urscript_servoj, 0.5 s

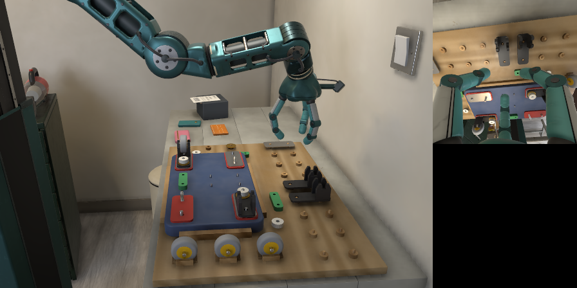R joints -3 40 63 33 -81 122, 621 90 976, 0 -1 -100, -47 -89 1, 60, tips 0 -38 152, 33 19 152, -34 19 153. Torso joints 788. Base. Camera 497 -789 1323, -8 91 -40, 100 8 -1
servoj([-0.0596, 0.6986, 1.0932, 0.5800, -1.4165, 2.1329])
rq_move(151)
set_thumb([0.000, -0.038, 0.152])
set_index([0.033, 0.019, 0.152])
set_middle([-0.034, 0.019, 0.153])
set_torso([0.788])
set_base([0.000, 0.000, 0.0000])

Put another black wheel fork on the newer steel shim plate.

servoj([0.0131, 0.8648, 0.8592, 0.4557, -1.1905, 2.3994])
set_middle([-0.034, 0.019, 0.152])
set_base([0.000, 0.000, -0.0002])
